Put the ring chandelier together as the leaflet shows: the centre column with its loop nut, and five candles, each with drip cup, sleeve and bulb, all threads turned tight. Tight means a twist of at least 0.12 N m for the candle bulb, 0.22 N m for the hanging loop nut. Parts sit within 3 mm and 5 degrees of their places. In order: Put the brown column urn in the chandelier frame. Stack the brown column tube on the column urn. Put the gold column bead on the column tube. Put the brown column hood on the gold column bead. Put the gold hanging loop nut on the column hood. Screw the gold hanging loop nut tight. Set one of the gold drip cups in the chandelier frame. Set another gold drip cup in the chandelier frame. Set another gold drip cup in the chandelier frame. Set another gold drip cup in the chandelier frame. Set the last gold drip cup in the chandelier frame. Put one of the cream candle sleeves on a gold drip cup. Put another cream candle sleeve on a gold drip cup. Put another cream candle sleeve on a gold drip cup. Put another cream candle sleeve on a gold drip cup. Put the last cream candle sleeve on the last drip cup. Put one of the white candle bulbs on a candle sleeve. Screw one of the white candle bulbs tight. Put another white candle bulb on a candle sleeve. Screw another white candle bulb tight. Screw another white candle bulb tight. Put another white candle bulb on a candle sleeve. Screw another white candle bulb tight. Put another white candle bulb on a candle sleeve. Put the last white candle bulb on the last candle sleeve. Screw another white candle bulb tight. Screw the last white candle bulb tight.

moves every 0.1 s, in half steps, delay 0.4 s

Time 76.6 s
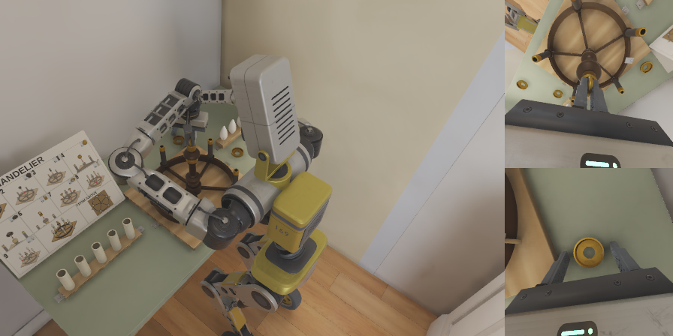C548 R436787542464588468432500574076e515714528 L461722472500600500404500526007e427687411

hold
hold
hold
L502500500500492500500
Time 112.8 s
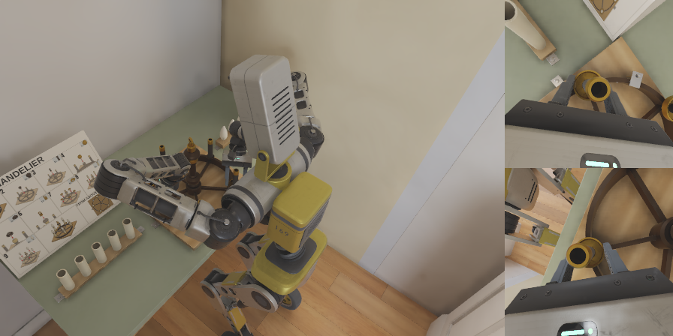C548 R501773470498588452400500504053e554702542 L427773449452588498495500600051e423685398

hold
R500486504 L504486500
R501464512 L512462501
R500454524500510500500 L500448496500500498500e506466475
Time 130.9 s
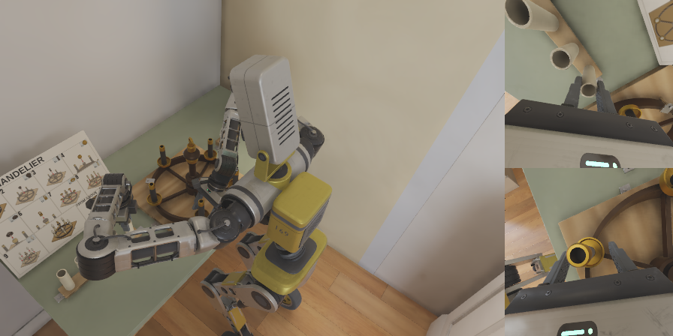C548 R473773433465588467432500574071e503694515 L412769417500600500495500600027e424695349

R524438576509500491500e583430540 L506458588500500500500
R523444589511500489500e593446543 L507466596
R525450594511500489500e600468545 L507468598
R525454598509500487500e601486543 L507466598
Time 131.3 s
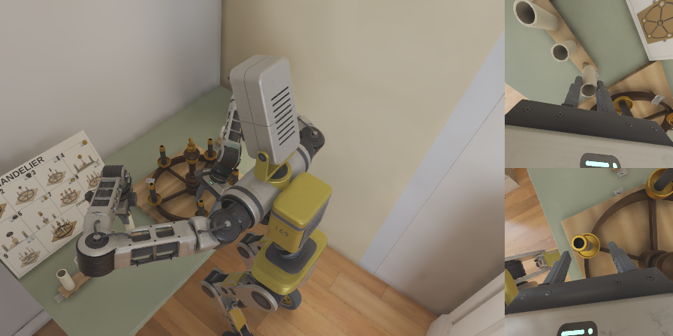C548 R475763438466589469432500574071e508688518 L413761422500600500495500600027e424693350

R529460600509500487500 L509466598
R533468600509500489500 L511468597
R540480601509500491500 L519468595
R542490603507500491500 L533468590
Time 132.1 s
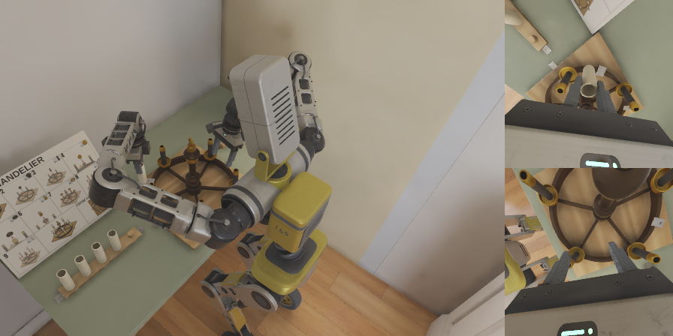C548 R488745479479596481432500574071e551679536 L418746464501600500495500600027e422683390

R551506601509500491500e570538493 L579480562
R553506600509500489500e561534489 L581480560
R556504602511500489500e555532488 L581480560
R558502602511500487500e545530489 L581480560
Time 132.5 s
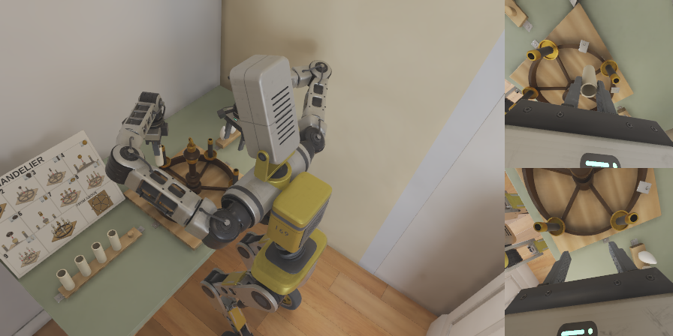C548 R499745501484598485432500573071e571687538 L432740481500600500495500600027e428681407

R557504598511502487500e535522487 L582478558
R555504594513502487500 L584478554
R548502581511500489500 L582476550
R534500558507500491500 L579476544
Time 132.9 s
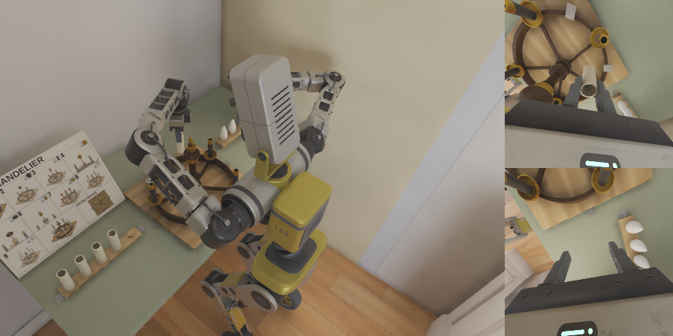C548 R510745523491599492432500573071e586695536 L450736495500600500495500600027e438678422

R521502535506500494500 L560488532
R509502515 L529508514
L506518504
L500516500
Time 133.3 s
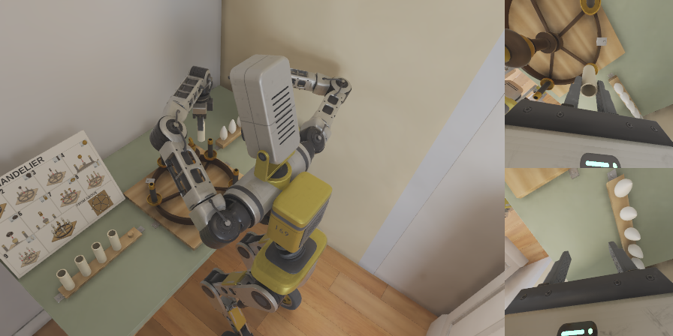C548 R521746541498600498432500573071e593700533 L468731506500600500495500600027e452678435

L500508500
L500504500
hold
L498502500
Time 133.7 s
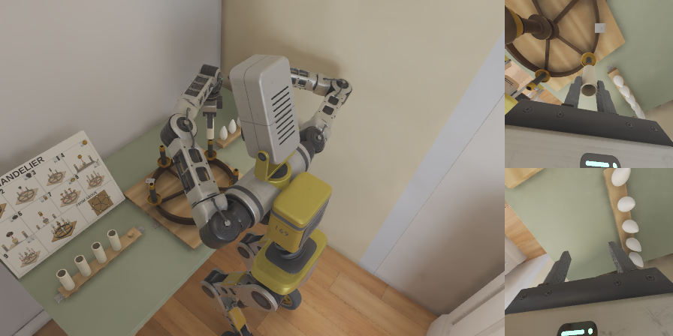C548 R523746544500600500432500573071e593701533 L474732509500600500495500600027e458679439

hold
L500500500
hold
L500500500
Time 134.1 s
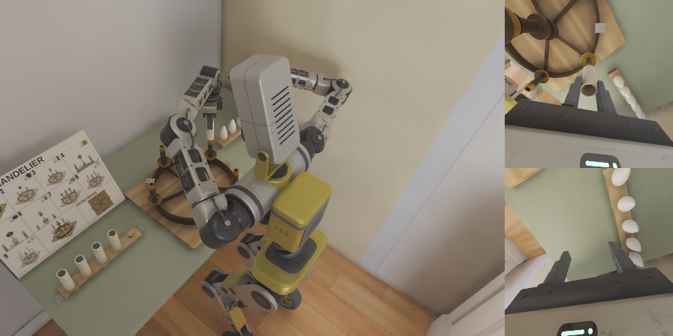C548 R523746544500600500432500573071e593701533 L474733510500600500495500600027e458679439

L500504498
L500510498
L500516500
L500516500500524500500
L500510500500568500500
L500504500500572498500
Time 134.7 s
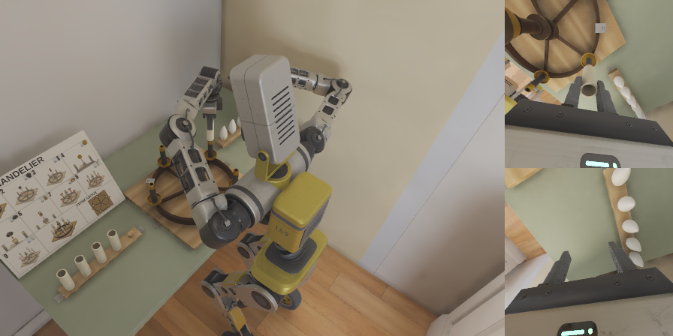C548 R523746544500600500432500573071e593701533 L474734509500600500495500600027e457680439

L500500500500538500500
hold
hold
L500500500
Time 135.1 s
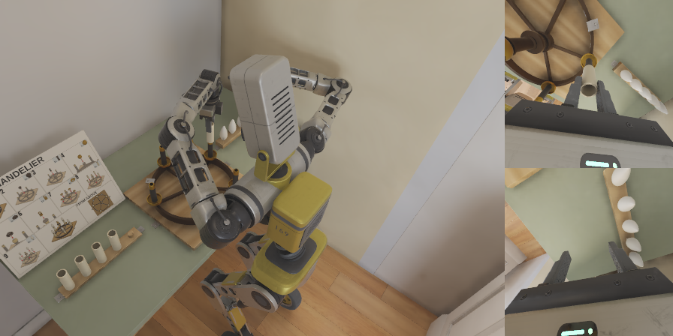C548 R523746544500600500432500573071e593701533 L474736509500600500526500596027e456682439

L500514500
L500538500
L500562500
L500578500
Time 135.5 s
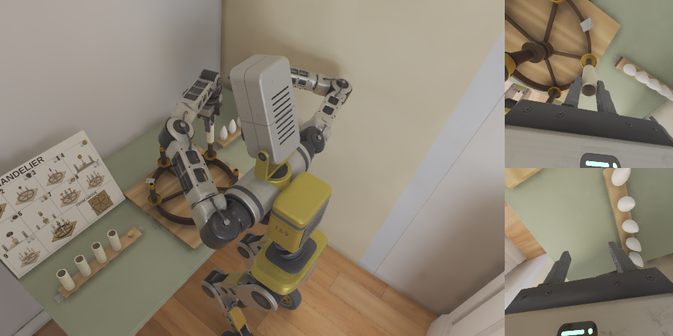C548 R523746544500600500432500573071e593701533 L474736509500600500535500594027e456682439

L500574500
L500556500
L500534500
L500514500
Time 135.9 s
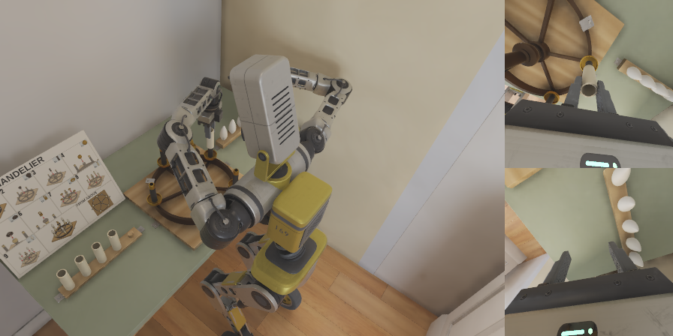C548 R523746544500600500432500573071e593701533 L474746509500600500535500594027e455686440

hold
hold
L500500500500500500523
hold
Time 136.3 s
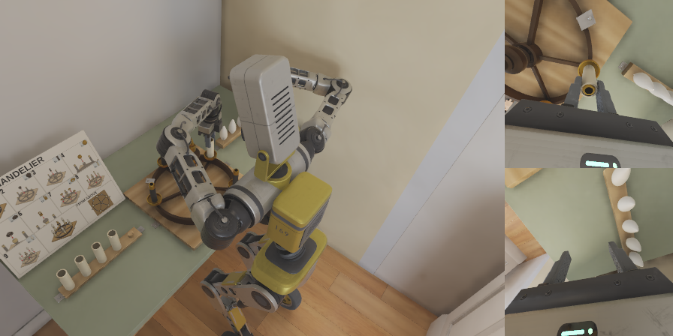C548 R523746544500600500432500573071e593701533 L474757509500600500535500594027e453692441

hold
hold
L498484498
L496458496
L477444486
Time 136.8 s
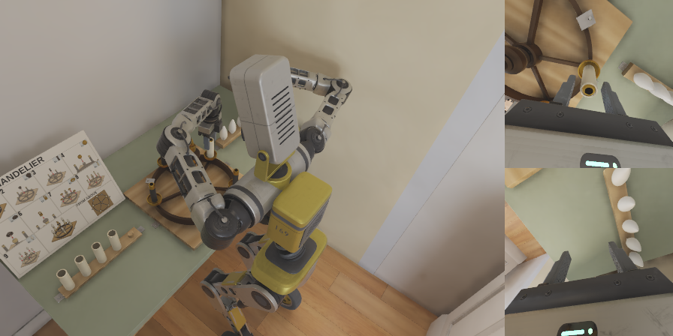C548 R523746544500600500432500573071e593701533 L474757509500600500535500594050e453692441

L443450466500496500500
L420458450500494498500e444464442
L414464442500494498500
L417468438500490500500
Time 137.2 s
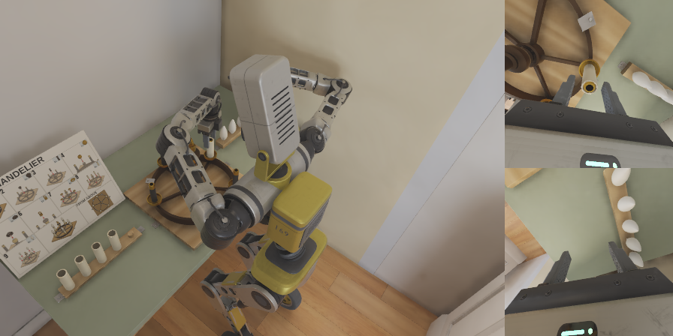C548 R523746544500600500432500573071e593701533 L474753509500600500535500594050e453689440

L421472430498486500500
L428478421498480500500
L438486414500472500500
L445492408500468500500
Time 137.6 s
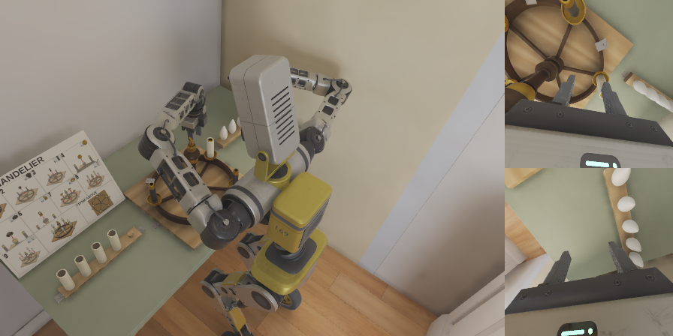C548 R523746544500600500432500573071e593701533 L458743499501600501532499595050e442682429

L449494403498466500500
L453500401498466500500
L455506401498470500500
L453512401498474500500
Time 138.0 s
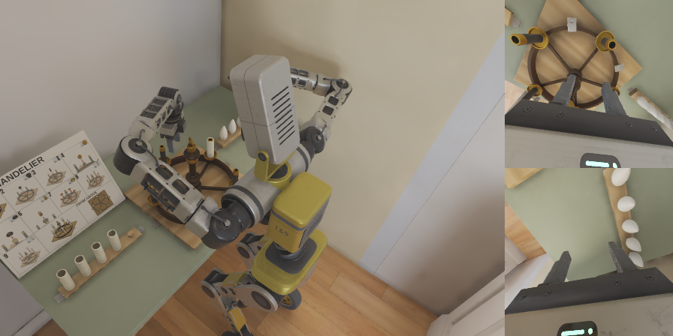C548 R523746544500600500432500573071e593701533 L443738482501600501517499599050e431678410

L451518403498480500500e491508404
L451524405498484500500
L451526407498488500500
L453528407500492500500
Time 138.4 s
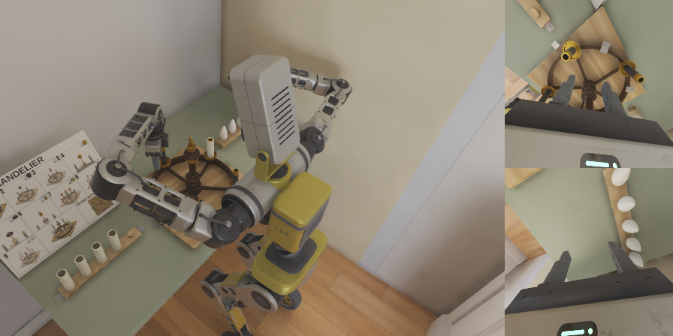C548 R523746544500600500432500573071e593701533 L432738460500600501492499600050e424677388

L453530407500492500500
L451530407498492500500
L451530407498492500500
L453532409498492500500
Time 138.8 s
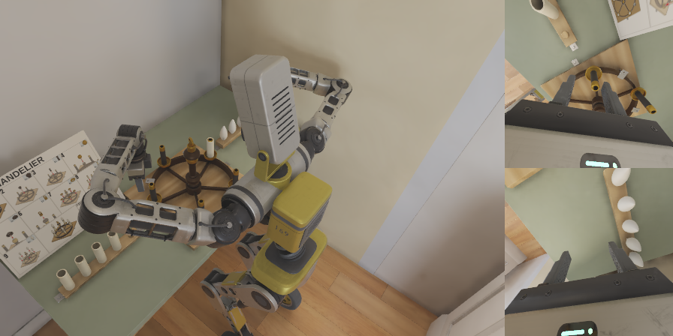C548 R523746544500600500432500573071e593701533 L421743439500600500479500598050e423681367

L456538415498494500500e526534438
L468540440500496502500e519522460
L486538473500498502500e509514481
L498530494e500512496
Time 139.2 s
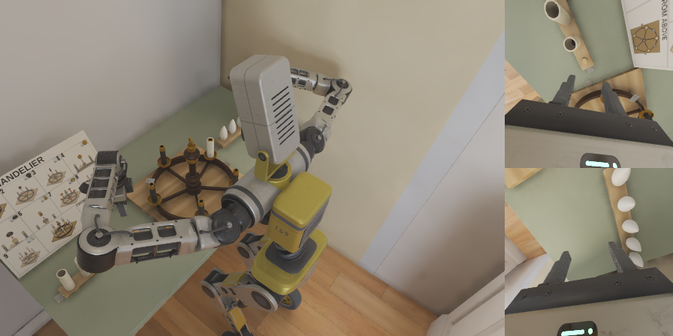C548 R523746544500600500432500573071e593701533 L410750418501600501473500596050e426690348

L500516500e498504502
hold
hold
L500500502
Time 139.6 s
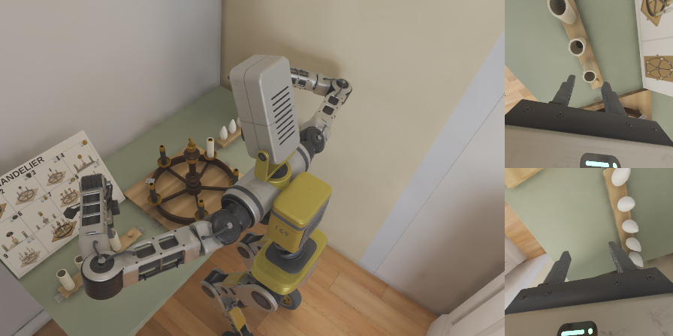C548 R523746544500600500432500573071e593701533 L404758405500600501470499595050e430695338

hold
hold
L498520502
L498540502e494516504
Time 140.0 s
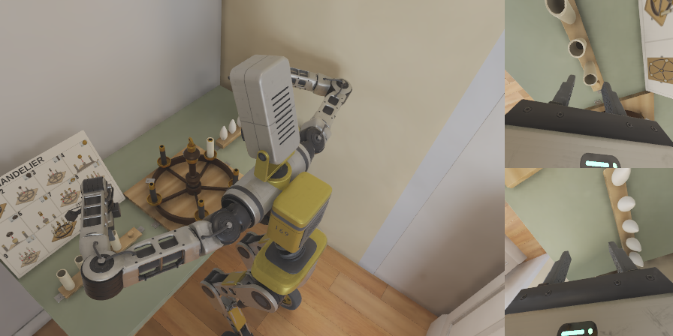C548 R523746544500600500432500573071e593701533 L404760405500600500470500595050e430696338

L498544502e494522502
L500534502e494512506
R500500500 L500518500
hold
L500500500
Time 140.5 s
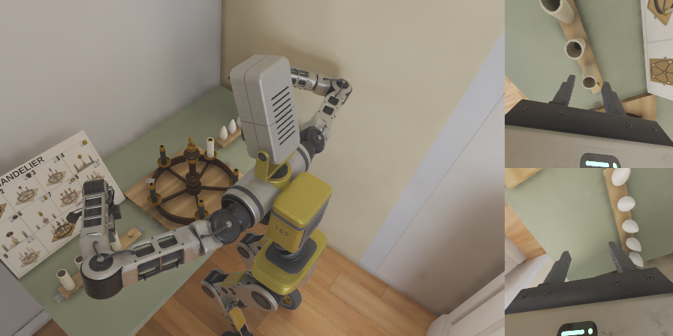C548 R523746544500600500432500573071e593701533 L404765406500600500470500595050e429697339

hold
L500500500500500500460
L500500500500500500460
L500500500500500500460
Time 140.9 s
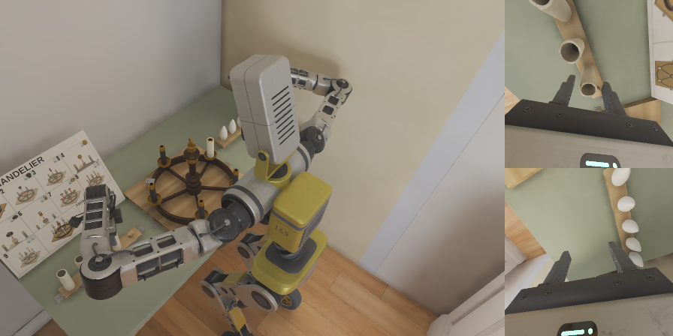C548 R523746544500600500432500573071e593701533 L403769406500600500470500595050e428699340

L500500500500500500490
L500496500500500500490
L502472502500500500490
L505446508
L518430529
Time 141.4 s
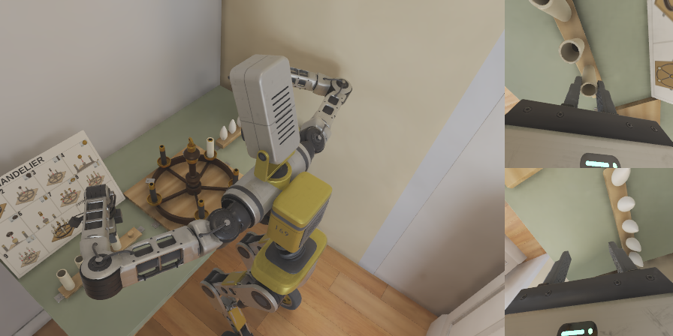C548 R523746544500600500432500573071e593701533 L403769406500600500470500595027e428699340

L534422552
L539424565
L539428571
L542434575e485450565
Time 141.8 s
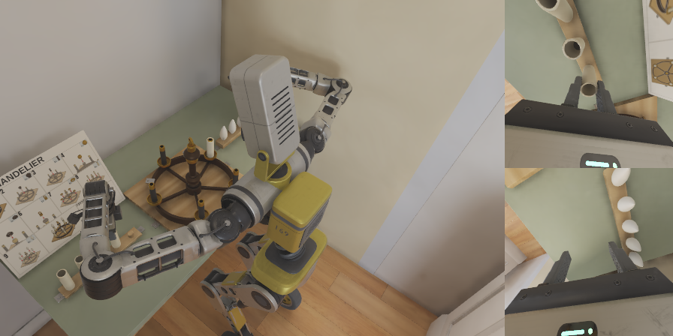C548 R523746544500600500432500573071e593701533 L404763406500600500470500595027e429698339

L544440579e489448571
L546446581e492454577
L548452583e496458581
L548458583
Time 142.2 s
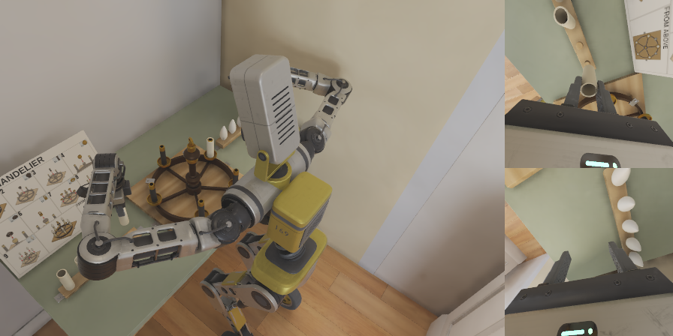C548 R523746544500600500432500573071e593701533 L412747420500600500470500595027e425690349

L544464575
L528490548
L509514519
L500520504
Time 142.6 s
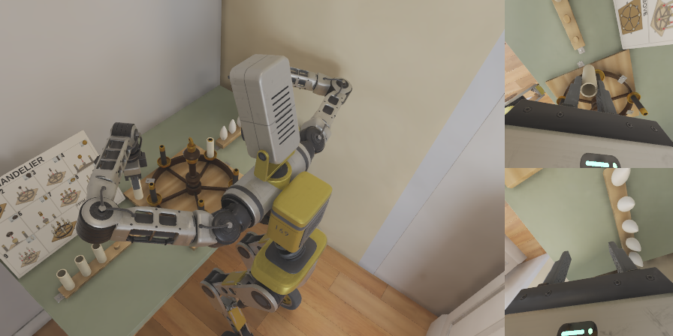C548 R523746544500600500432500573071e593701533 L422734438500600500470500595027e423679366

L500512500
L500506500
hold
L498502498
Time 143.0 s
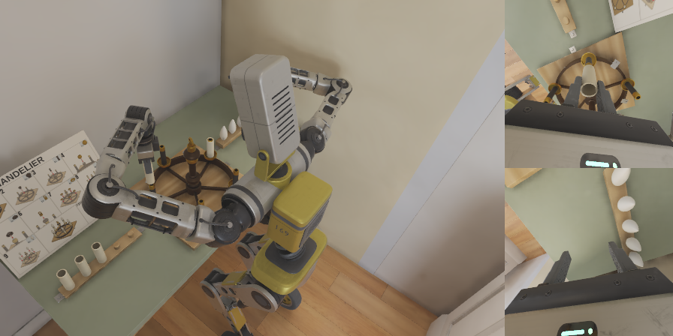C548 R523746544500600500432500573071e593701533 L428731449500600500470500595027e424676377

hold
hold
hold
L502502500
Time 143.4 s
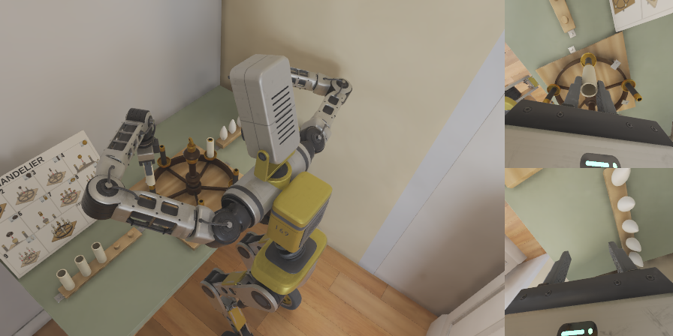C548 R523746544500600500432500573071e593701533 L428733449500600500470500595027e423677377

L502504498
L500512498
L500518500500506498500
L500514500500544498500
L500504500500578500500
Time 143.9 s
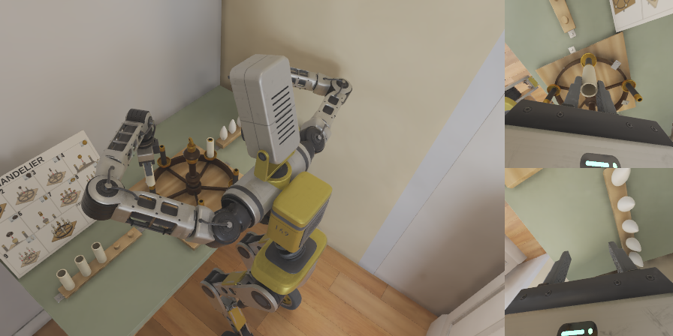C548 R523746544500600500432500573071e593701533 L428734449500600500470500595027e423677377

L500500500500558502500
hold
L500500500500504500500
hold
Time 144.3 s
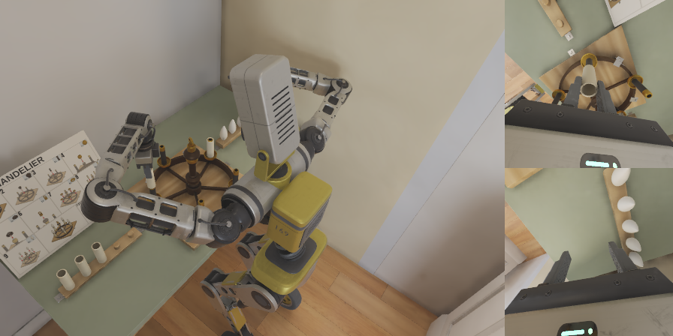C548 R523746544500600500432500573071e593701533 L428736448501600500492500600027e422679377

hold
L500526500
L500554500e494516502
L500574500e492522505
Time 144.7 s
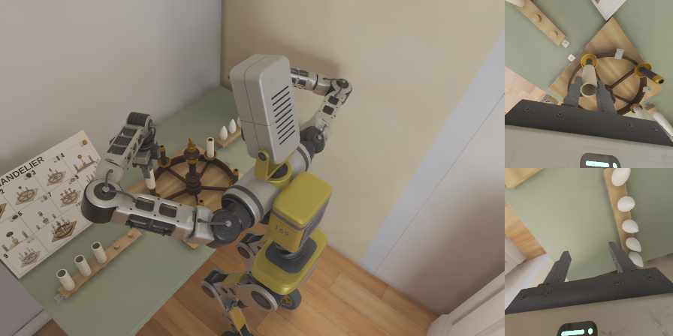C548 R523746544500600500432500573071e593701533 L428736448500600500510500599027e422680377

L500578500e490528507
L500566500e492524507
L500544500
L500522500
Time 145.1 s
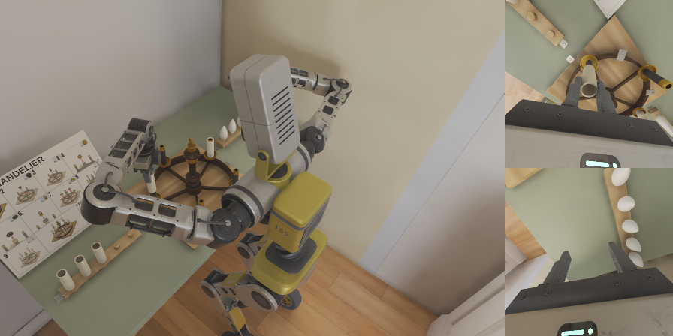C548 R523746544500600500432500573071e593701533 L428744449500600500510500600027e421682377

hold
hold
L500500500500500500523
hold
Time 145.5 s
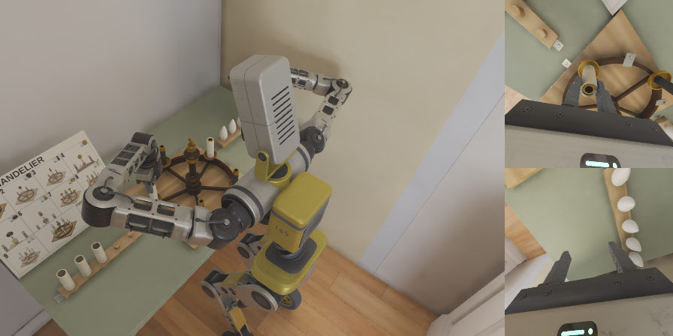C548 R523746544500600500432500573071e593701533 L428757449500600500510500600027e420687378

hold
hold
L500496500
L498474498
L493450492500498500500
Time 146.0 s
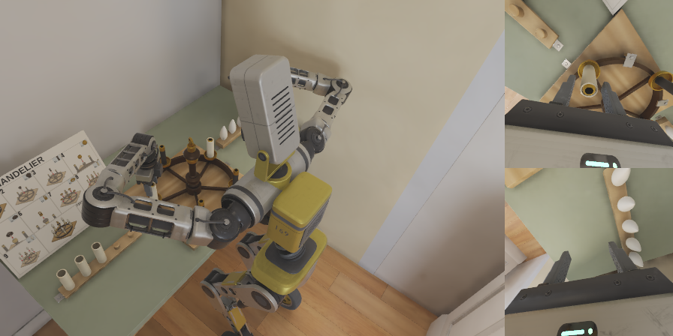C548 R523746544500600500432500573071e593701533 L428757449500600500510500600050e420687379

L474446468500494500500
L451454439500488500500
L440468424500486500500
L438480420500488500500
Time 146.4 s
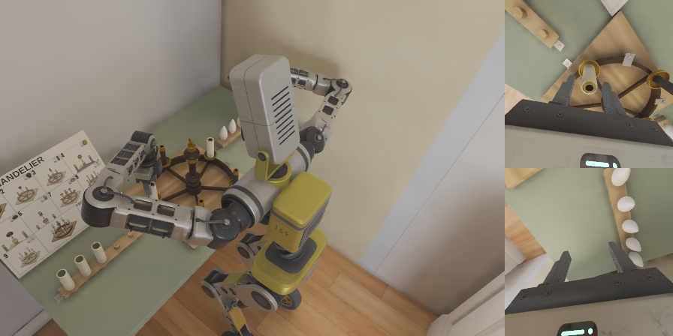C548 R523746544500600500432500573071e593701533 L428753448500600500510500600050e420686378

L440496416500490500500
L444514414498492500500e517524429
L448528414498492500500e519526434
L452532415500488500500e523530434
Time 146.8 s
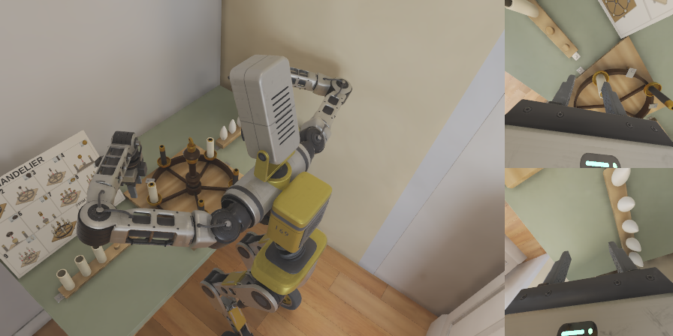C548 R523746544500600500432500573071e593701533 L417744435500600500501500600050e421685365

L455530411500480500500
L457526411498474500500
L462528417498470500500
L467532428498472502500
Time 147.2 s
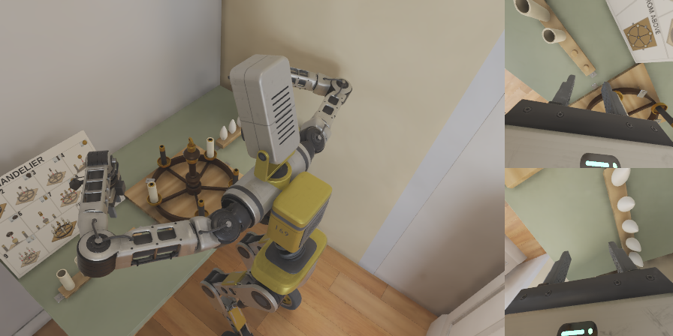C548 R523746544500600500432500573071e593701533 L405748416501600500494500600050e425691349

L481534455498482502500
L493532484500494500500
L498522500
hold
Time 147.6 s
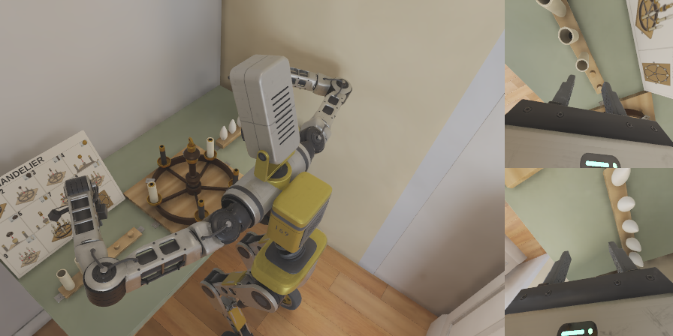C548 R523746544500600500432500573071e593701533 L396754397501600500474500597050e431698336

L500502500
hold
hold
hold
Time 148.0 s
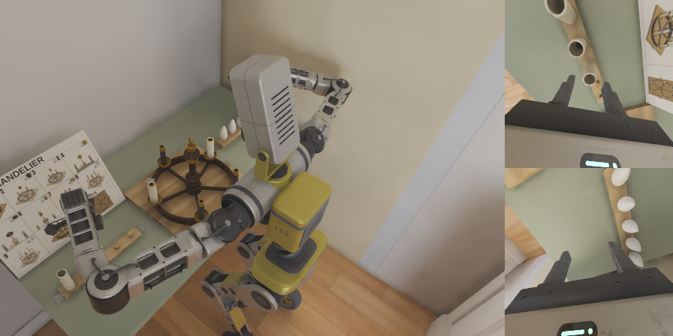C548 R523746544500600500432500573071e593701533 L394760393501600500469500595050e433701333

L500520502
L500540502
L500544502
L500534502
L500518500
L500506500
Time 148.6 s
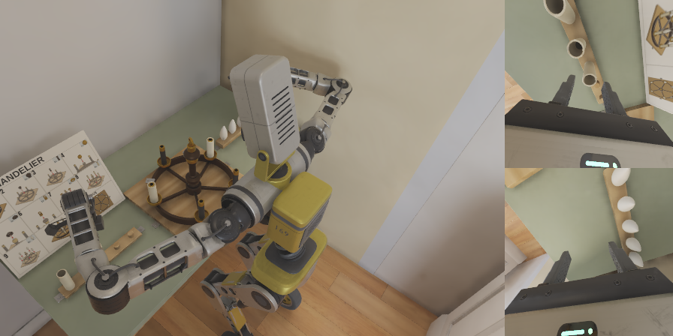C548 R523746544500600500432500573071e593701533 L395762393500600500469500595050e433702333

hold
L500500500
L500500500500500500460
L500500500500500500460
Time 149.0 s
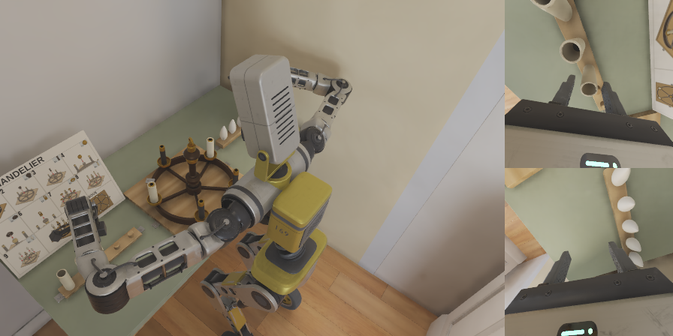C548 R523746544500600500432500573071e593701533 L395769394500600500469500595050e432703333

L500500500500500500460
L500500500500500500490
L500496500500500500490
L500474500500500500490
L506452506
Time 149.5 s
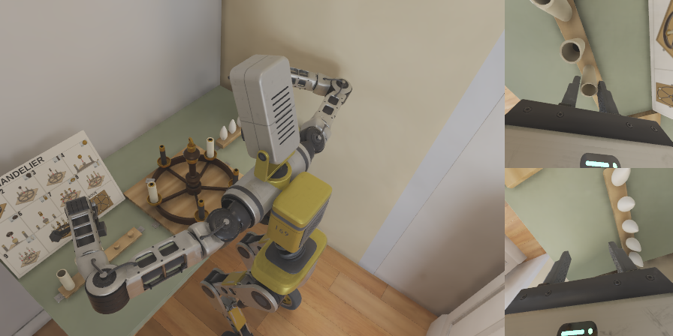C548 R523746544500600500432500573071e593701533 L395769394500600500469500595027e432703333

L532448528
L558454548e493478513
L571460559e488474521
L575466563e484474527
